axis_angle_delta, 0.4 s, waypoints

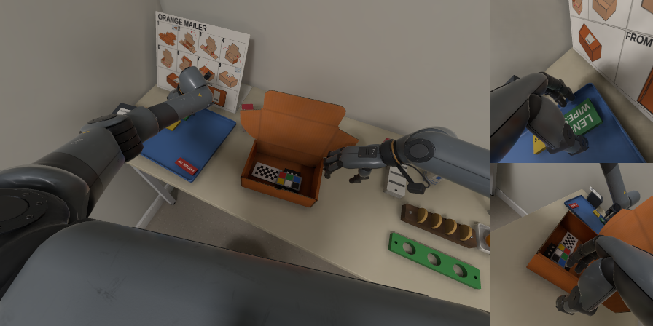R 432 -208 134, 0 0 -100, 16 99 0, 52, tips 16 13 124, 27 81 125, 6 82 125, -16 81 121. L 682 398 32, 0 -1 -100, -27 -96 1, 65, tips 17 -7 124, 27 -89 125, 6 -89 124, -13 -40 66. Base. Camera 115 14 672, 49 10 -87, 21 -98 0

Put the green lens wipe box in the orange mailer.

right position: 0.0 0.0 0.0; thumb: 0.0 0.0 0.0; index: 0.0 0.0 0.0; middle: 0.0 0.0 0.0; ring: 0.0 0.0 0.0
left position: 0.1 0.0 -1.6; rotation: 0.57 -0.17 -0.80 0.5; gripper: 6.5; thumb: 0.0 0.2 0.0; index: 0.0 0.1 0.0; middle: 0.0 0.1 0.0; ring: 0.0 0.0 0.0
base: 0.0 0.0 0.0
